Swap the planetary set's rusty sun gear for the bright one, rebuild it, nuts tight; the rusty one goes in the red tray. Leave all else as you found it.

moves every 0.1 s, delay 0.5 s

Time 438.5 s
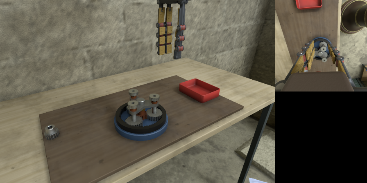C528 R521537372501600500533500405042e574397316

hold
R501499500
R501499500
hold
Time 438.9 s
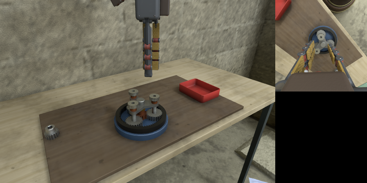C528 R509546365501600501466501406042e565401317

hold
hold
R502497499
hold
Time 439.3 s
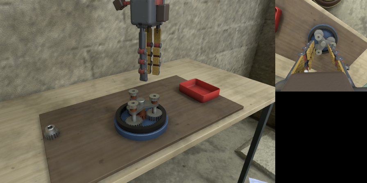C528 R509547365500600500456500410042e565402317

hold
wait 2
R508501501501501499500
R514504501
R515511501500502500500
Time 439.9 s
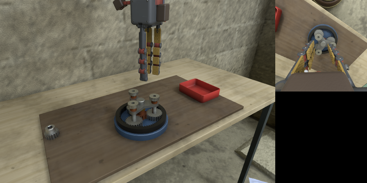C528 R509547365500600500456500410042e565402317

R509518501
R505528501500502500500
R502534500
R501530499
R500520500
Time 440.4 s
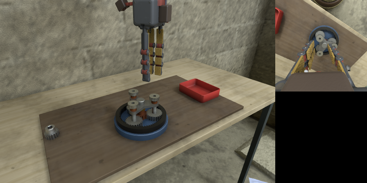C528 R512548365501600501455501411042e566402318

R501509499
hold
hold
R501498500500501500476
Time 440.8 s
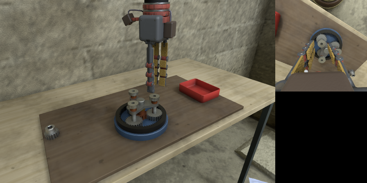C528 R514560365501600500453500412042e561408323

R500499500
R500500500500500500500
hold
hold
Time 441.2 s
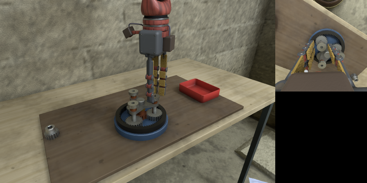C528 R514564365500600500453500412042e560410324

hold
hold
hold
hold
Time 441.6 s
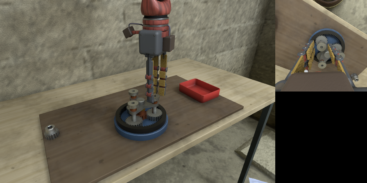C528 R514564365500600500453500412036e559410324

hold
hold
hold
R502498501501477500500
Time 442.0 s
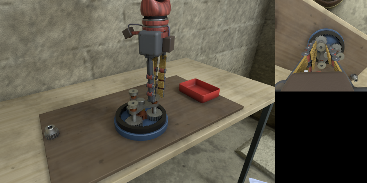C528 R513564365500600500453500412027e559410324

R502498501501454500500
R502498501501441500500
R502498501501440499500
R502498501501439499500
R502498501501439499500
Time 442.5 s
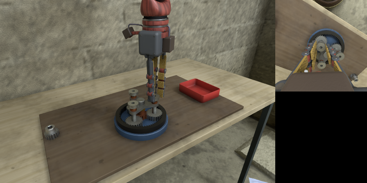C528 R513564365500600500470500405027e559410324

R502498502501440500500
R502498502500440500500
R501498502500439500500
R501498502501439500500
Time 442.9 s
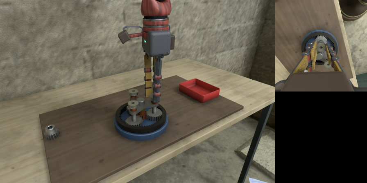C528 R514564365500600500550500413027e559410324

R501498502501439500500
R501498502501439500500
R501498502501439500500
R501498501501440500500
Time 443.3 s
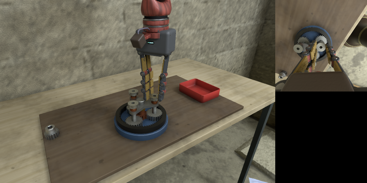C528 R514564365500600500597500478027e560410324

R500498501501440500500
R500498501501439500500
R500498501501439500500
R500498501501440500500
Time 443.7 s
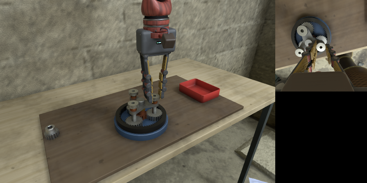C528 R514564365500600500588500548027e560410324

R500498501501440500500
R500498500501440500500
R501498500501440500500
R501498500501440500500
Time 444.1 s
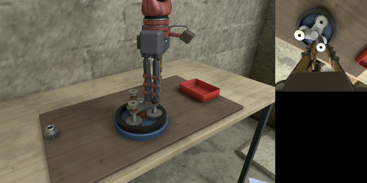C528 R514564365500600500523500597027e560410324

R501498500501440500500
R501498500501440500500
R501498500501440500500
R501498500501440500500
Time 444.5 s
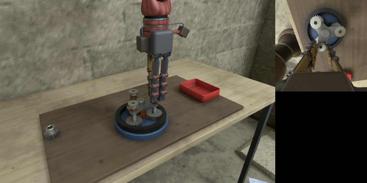C528 R514564365501600499444501583027e560410324

R502498500501440500500
R502498500500445500510
R502498500500465500500
R502498500500490500500
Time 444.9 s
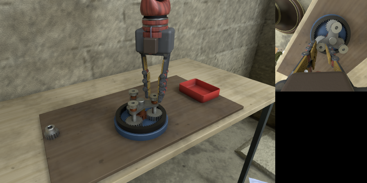C528 R514564365501600500401501515027e560410324

R502498500500521501500
R502498500500545501500
R501498500500558500500
R501499500500560500500
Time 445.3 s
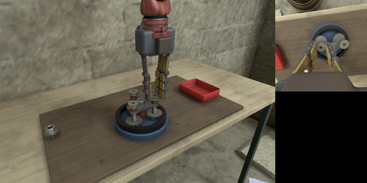C528 R513564365501600500416501446027e560410324

R500499500500559500500
R501499499500559500500
R501498499500560500500
R501498499500560501500
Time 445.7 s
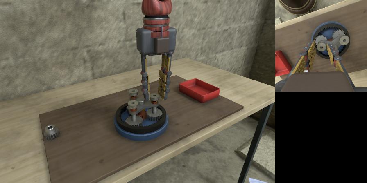C528 R514564365500600500400500503037e560410324

R501498500500559501500
R501498500500559500500
R501499500500560500500
R500499499500560501500
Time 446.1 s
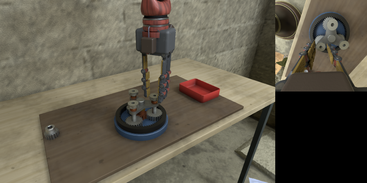C528 R514564365501600500427500568037e560410324

R501499499500559501500
R501498499500559501500
R501498500499559500500
R501498500499560500500
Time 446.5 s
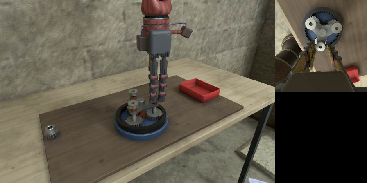C528 R514564365501600501500499600037e560410324

R501498500500560500500
R501499499500559501500
R501498499500559501500
R501498499500559501500
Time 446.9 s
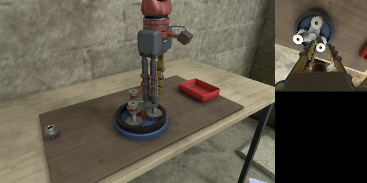C528 R514564365501600500580499560037e560410323

R500498499500560500500
R501499499500560500500
R501499500500559500500
R501498500500559501500
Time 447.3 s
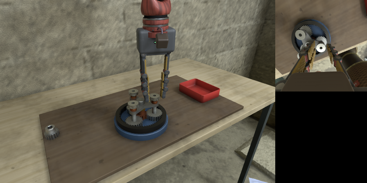C528 R514564365500600500600500493037e560410323

R501498499500559501500
R501498499500556501487
R501499499500538500500
R500499500500517500500
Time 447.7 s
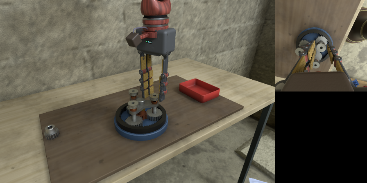C528 R514564365501600501562500422037e560410323

R500499500500504500500
hold
R501498501
hold
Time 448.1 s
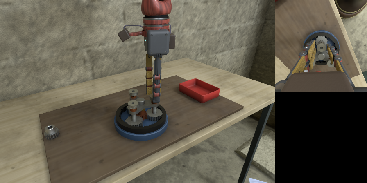C528 R514564365500600501495501400036e560410323

hold
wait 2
R501498501500477500500
R501498501500454500500
R501498501501440500500
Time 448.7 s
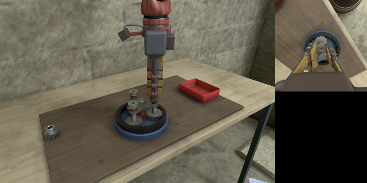C528 R514564365501600500491500400027e560410323

R501498501501439500500
R501498501500439500500
R501498501500439500500
R501498501500439500500
R501498501501439500500
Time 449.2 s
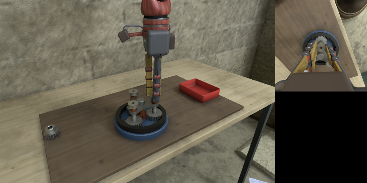C528 R514564365501600500530500404027e560410323

R501498500501439500500
R501498500501439500500
R501498500500439499500
R501498500500440499500
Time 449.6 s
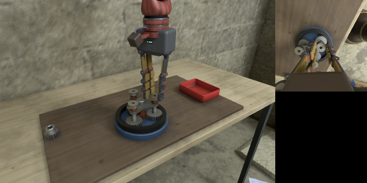C528 R514564365500600500590500457027e560410323

R501498500500440499500
R501498500501440500500
R501498500501440500500
R501498500501440500500
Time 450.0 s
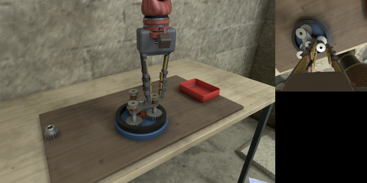C528 R514564365500600500592500539027e560410323

R502498500500440499500
R502498500501440499500
R502498500501440499500
R502498501501440500500
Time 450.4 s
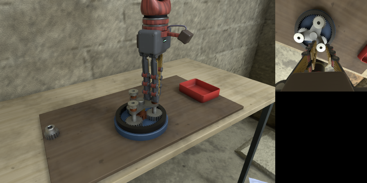C528 R514564365500600500524500597027e560410323

R502498501500440500500
R502498501500440500500
R502498501501440499500
R502498501501440499500
